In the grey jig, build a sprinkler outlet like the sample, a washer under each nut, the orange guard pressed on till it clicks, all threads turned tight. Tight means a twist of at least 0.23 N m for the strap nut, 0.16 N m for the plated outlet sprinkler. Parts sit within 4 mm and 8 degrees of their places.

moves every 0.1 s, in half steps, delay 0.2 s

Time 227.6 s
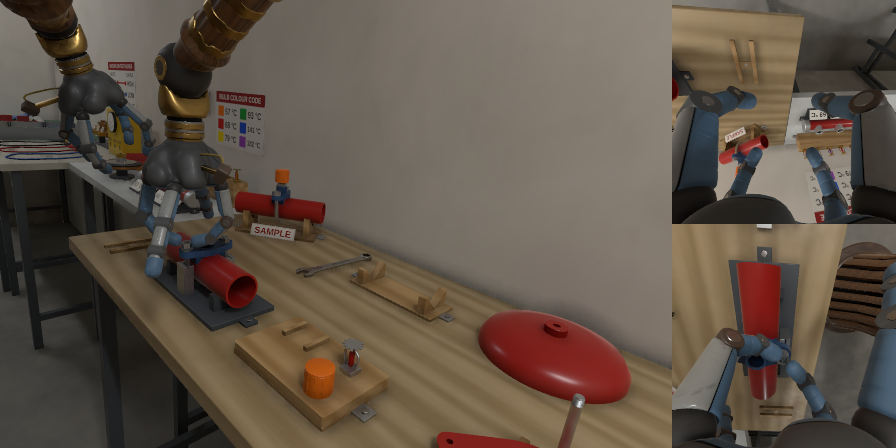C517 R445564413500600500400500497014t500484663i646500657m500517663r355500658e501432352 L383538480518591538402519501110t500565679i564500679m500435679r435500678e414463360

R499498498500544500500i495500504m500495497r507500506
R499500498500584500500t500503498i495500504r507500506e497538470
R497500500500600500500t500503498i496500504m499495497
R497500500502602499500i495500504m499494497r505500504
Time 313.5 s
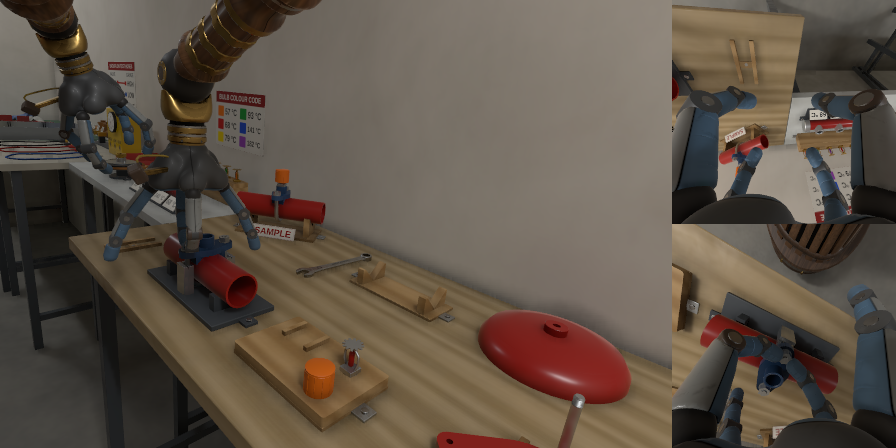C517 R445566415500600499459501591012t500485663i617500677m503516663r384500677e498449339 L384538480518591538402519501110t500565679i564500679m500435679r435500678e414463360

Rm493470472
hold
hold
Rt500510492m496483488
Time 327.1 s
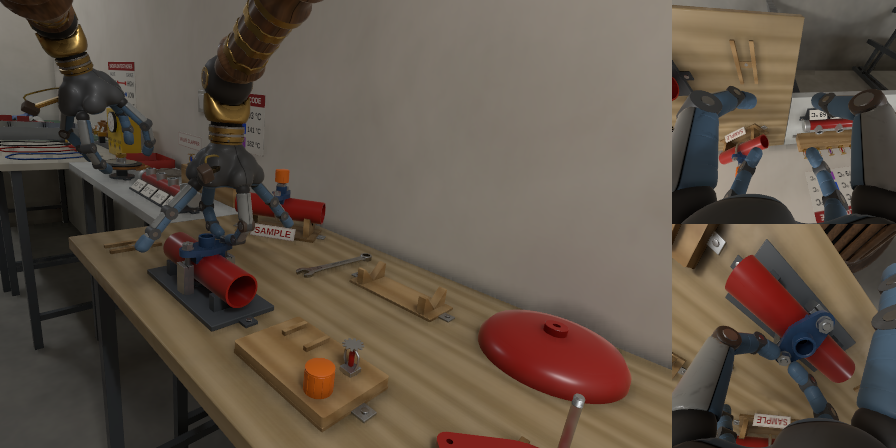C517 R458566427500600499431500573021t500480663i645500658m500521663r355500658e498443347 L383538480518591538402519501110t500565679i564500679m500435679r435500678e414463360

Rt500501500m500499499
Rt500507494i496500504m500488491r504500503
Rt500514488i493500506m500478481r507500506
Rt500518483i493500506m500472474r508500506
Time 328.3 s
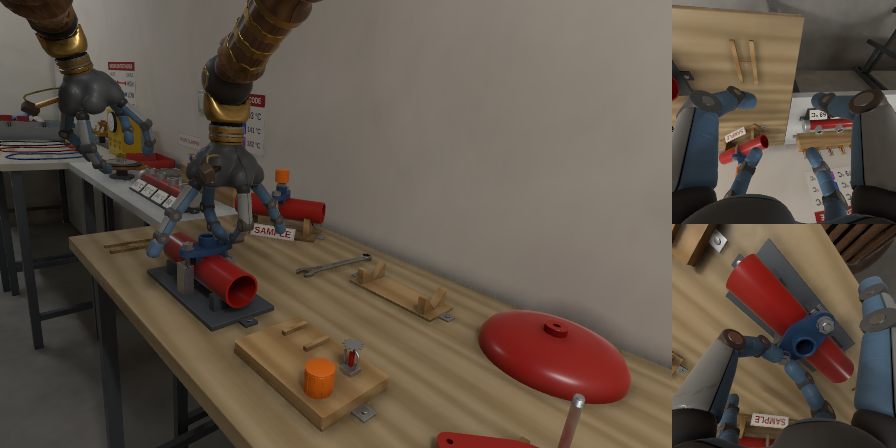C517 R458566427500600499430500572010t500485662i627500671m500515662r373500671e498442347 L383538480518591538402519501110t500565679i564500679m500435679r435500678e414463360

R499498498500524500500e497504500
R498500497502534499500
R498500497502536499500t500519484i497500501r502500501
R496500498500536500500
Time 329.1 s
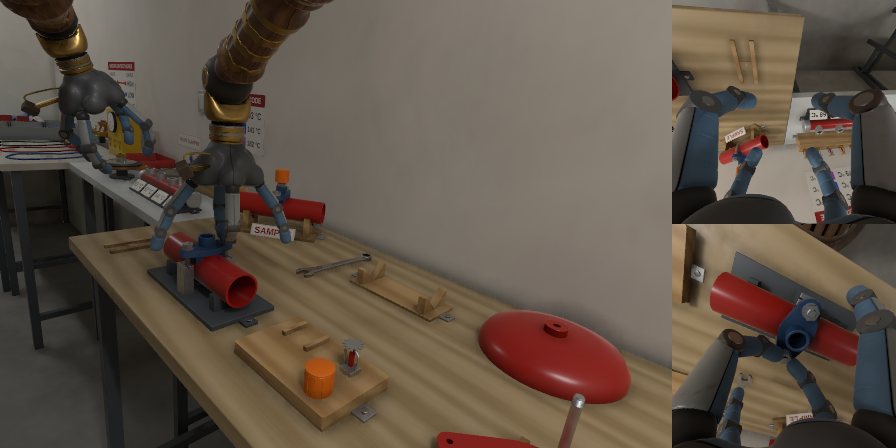C517 R458565427500600500462500593011t500485663i616500677m503516663r385500677e497446344 L384538480518591538402519501110t500565679i564500679m500435679r435500678e414463360

hold
R499498498500500500500
hold
Rm495471474
hold
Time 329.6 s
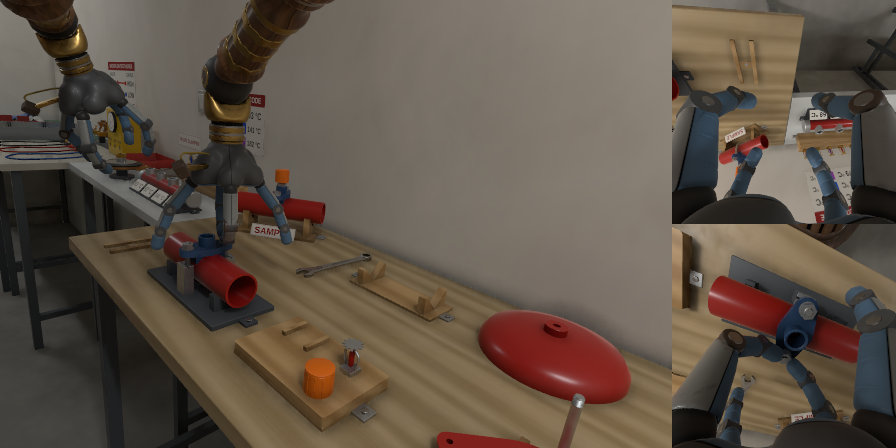C517 R458565427500600500465500594011t500485663i615500677m503516663r385500677e498446344 L384538480518591538402519501110t500565679i564500679m500435679r435500678e414463360

Rt501517485m497475478
R496500498t500507494m498488492
R495500496500504500500t500499500m500500501
Rm500501500
R496502498500500500500t500498500m500502500
R496502498500480500500t500497500m500503499
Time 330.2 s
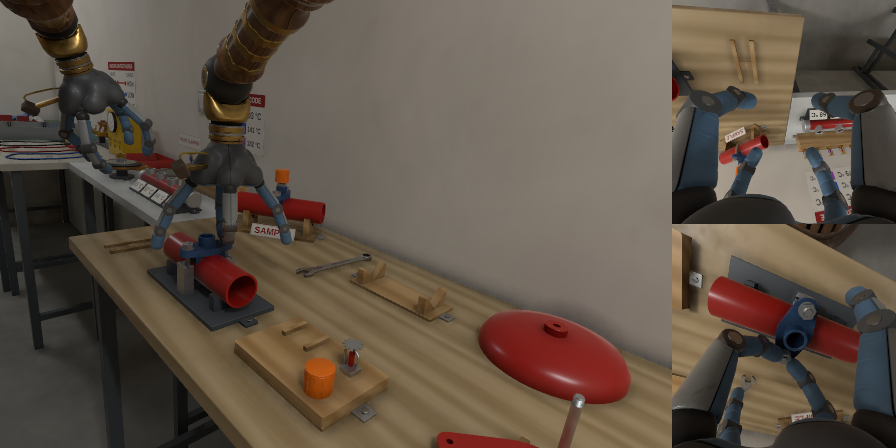C517 R458565427500600500466500594012t500484663i615500677m503516664r385500677e497446344 L384538480518591538402519501110t500565679i564500679m500435679r435500678e414463360

R499500498500460500500t500495500i504500498m500505499r496500498
R500498500500464500500t500495500i517500491m499504500r485500492
R499498498500482500500t500497500i521500489m498502500r483500491
R499498498500494500500i516500490r479500487
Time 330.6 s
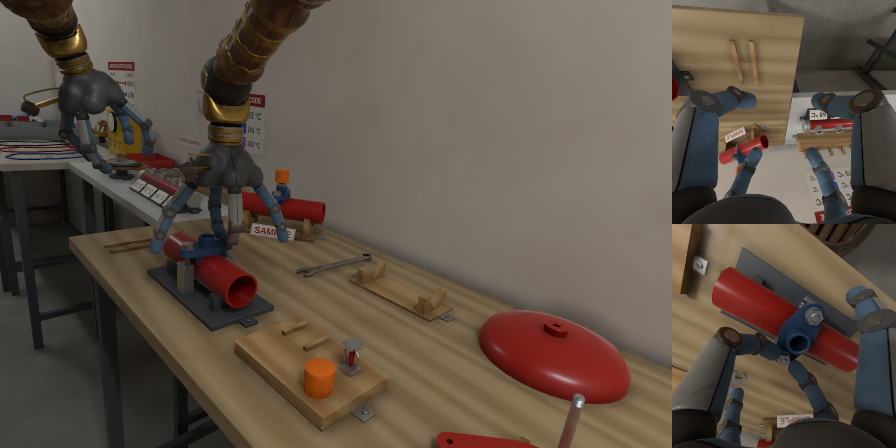C517 R458566427500600500448500586021t500480663i617500676m503520663r382500676e498445345 L383538480518591538402519501110t500565679i564500679m500435679r435500678e414463360

Rt500501500i514500490r484500489
Ri510500492m499500500r489500491
Ri508500494r494500495
Rt500502500m499498500r496500497
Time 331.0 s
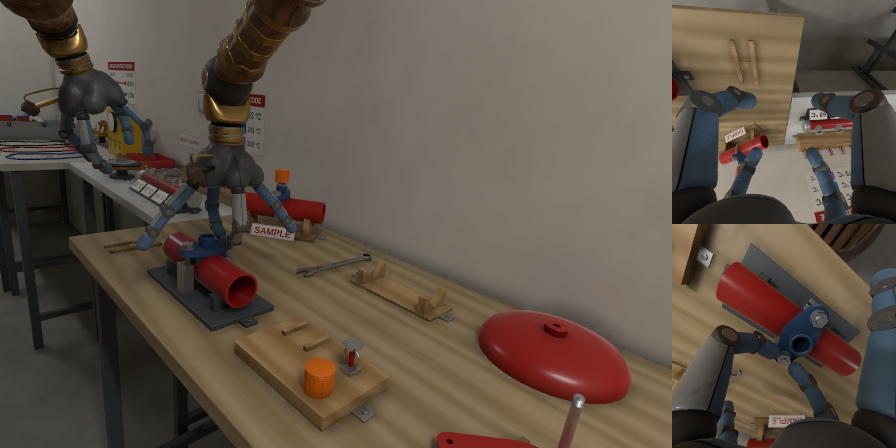C517 R458566427500600500444500583023t500479663i640500662m501521663r359500662e498444345 L383538480518591538402519501110t500565679i564500679m500435679r435500678e414463360

R497498500500502500500t500505500i502500498m500495500
R497498500500506500500t500505500m500495500
R499498498500506500500t500505500m500495500
R499498498500504500500t500500499m500495500
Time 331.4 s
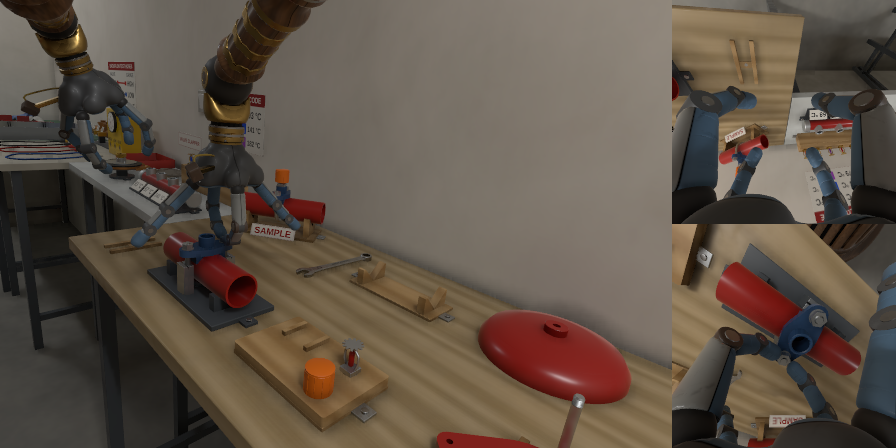C517 R457566427500600500445500584017t500482663i645500658m500518663r354500658e498445345 L383538480518591538402519501110t500565679i564500679m500435679r435500678e414463360

Rt500502498m500496497
Rt500510492i495500505m500485487r502500502
Rt500517487i492500506m500476478r506500505
Rt500519484i492500506m500474475r509500507
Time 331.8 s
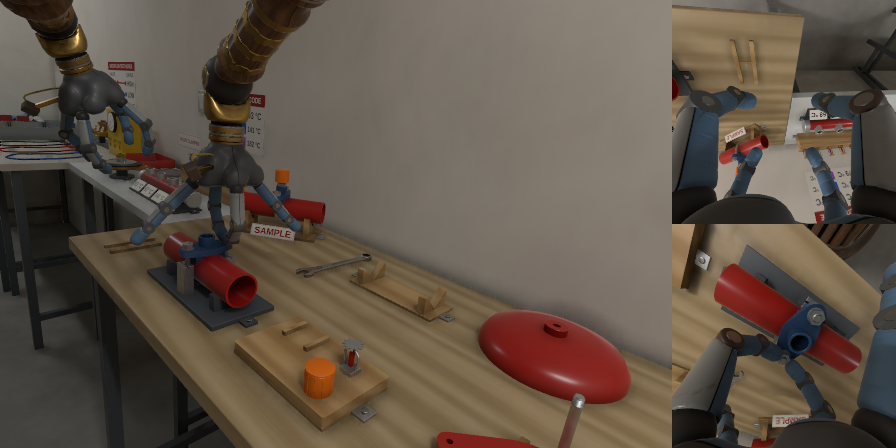C517 R458566427500600500447500585012t500484663i646500658m500515663r355500659e498445345 L383538480518591538402519501110t500565679i564500679m500435679r435500678e414463360

Ri492500506r509500507
Ri492500506m500473475r508500506
Ri492500505r508500505
Ri492500505r508500505
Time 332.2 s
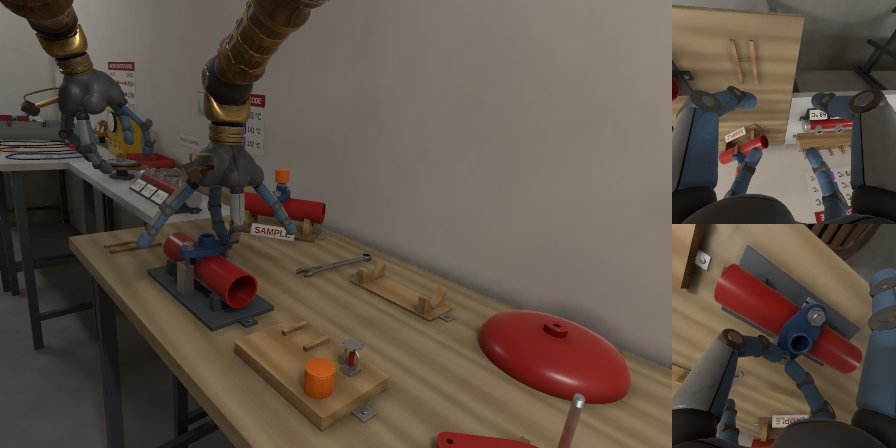C517 R458566427500600500447500585010t500485662i636500665m500515662r365500666e498445345 L383538480518591538402519501110t500565679i564500679m500435679r435500678e414463360

Ri492500505r507500504
Ri492500505r508500504
R499500498500502500500i491500505r507500504
R499500498500514500500i493500504r506500503e498500504
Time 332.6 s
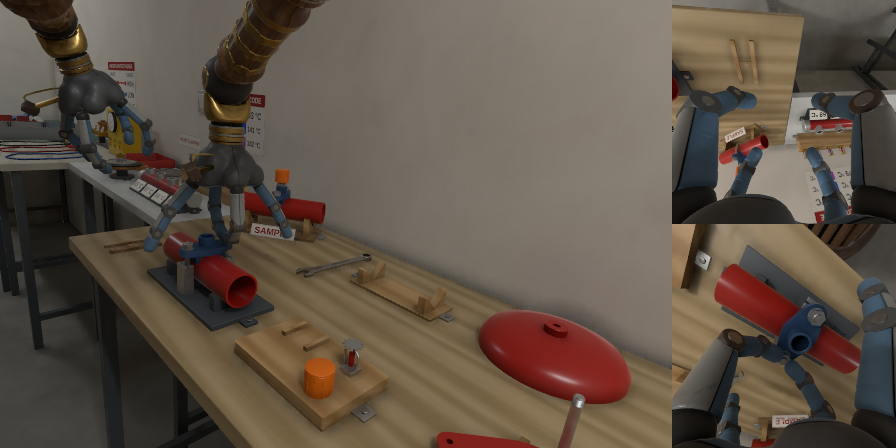C517 R458566427500600500447500585010t500485662i626500672m500515662r374500672e498445345 L383538480518591538402519501110t500565679i564500679m500435679r435500678e414463360

R499500498502528499500i495500502r505500502
R498500497500534497500
R498500497500536500500t500519484i498500501m498472475r503500501
R496500498500538500500
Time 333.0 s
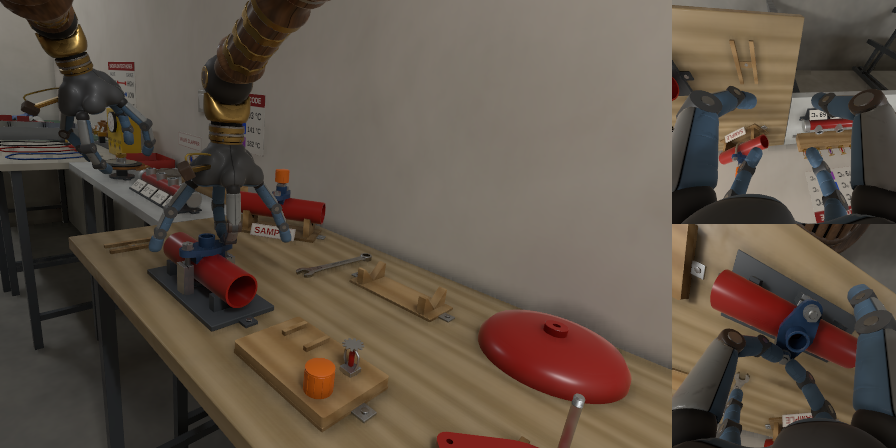C517 R458565427500600500459500591011t500485663i617500677m502515662r382500676e498445345 L383538480518591538402519501110t500565679i564500679m500435679r435500678e414464360

R495500496500538500500
R495502496500526500500
Ri499500500m493471473
hold
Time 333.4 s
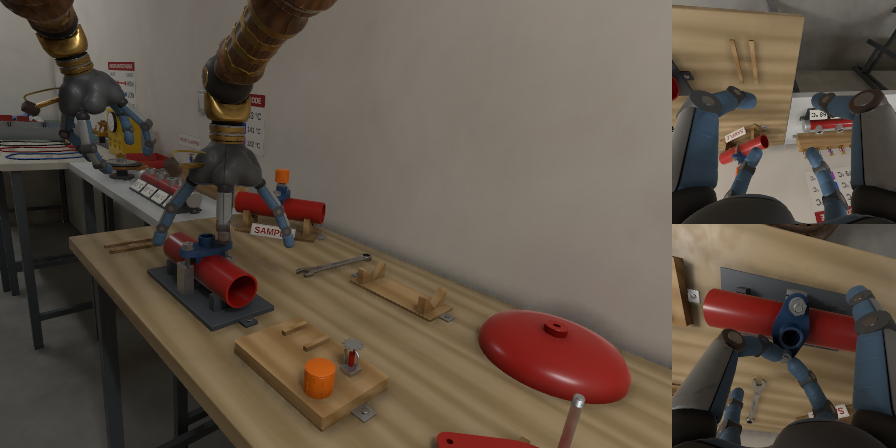C517 R458565427500600500485500599012t500484663i616500677m505516663r384500677e497449342 L384538480518591538402519501110t500565679i564500679m500435679r435500678e414464360

hold
R499498498500500500500
Rm491471473
hold
hold
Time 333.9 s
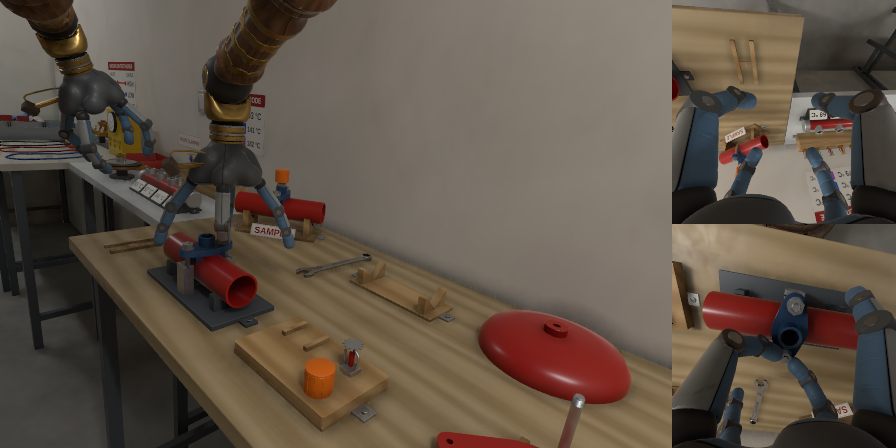C517 R458565427500600500486500599012t500484664i615500677m505516663r384500677e497449342 L384538480518591538402519501110t500565679i564500679m500435679r435500678e414464360

R496500498500504500500t501515488m494478482
R495502496t500504497m498493496
Rt500499500m500501500
R495502496500494500500t500498500
R495502496500458500500t500497500m500502500
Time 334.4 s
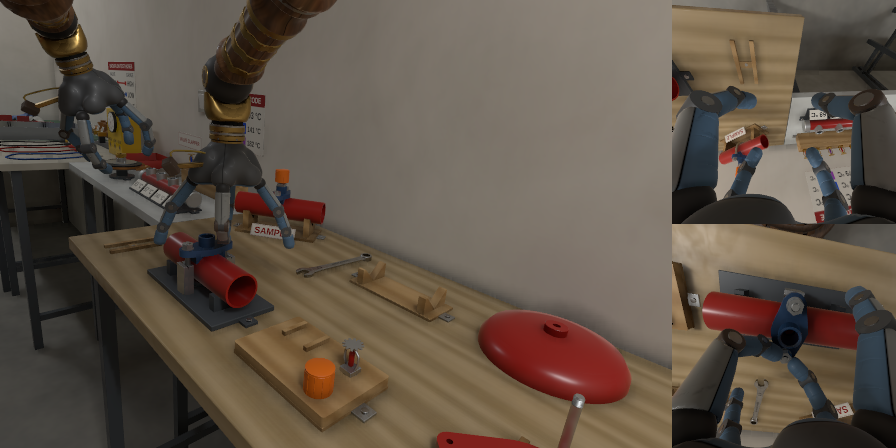C517 R458565427501600500487500599012t500484664i615500677m505516663r384500677e496449342 L383538480518591538402519501110t500565679i564500679m500435679r435500678e414463360

R496500498500420500500t500497500m500503500e506470528
R497500500500404500500t500496500i507500497m499505500r493500497
R500498500498402501500i517500491m497504500r482500490
R499498498498402501500i517500490m496502500r480500488e505466529
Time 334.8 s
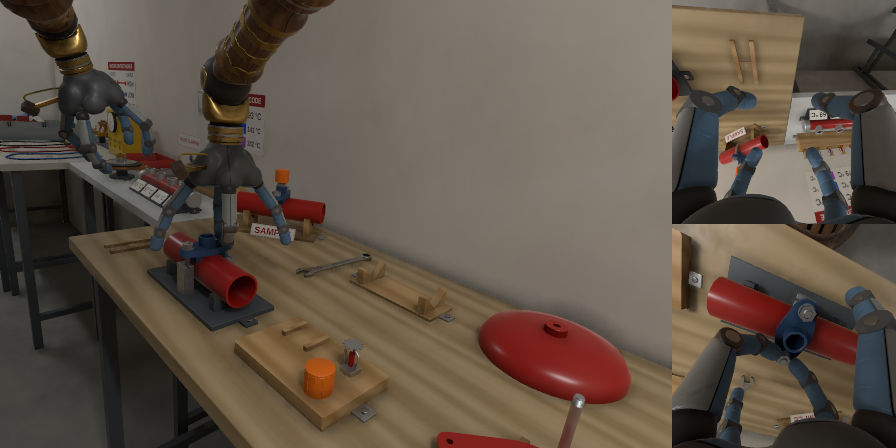C517 R457566427500600500456500590017t500481663i615500677m505518663r384500677e497446344 L383538480518591538402519501110t500565679i564500679m500435679r435500678e414464360

R499498498500402500500i516500489r482500488
R499496498500420500500t500500499i515500489r487500491
R499496498500458500500r491500493
R499498498500486500500i507500494m499500500
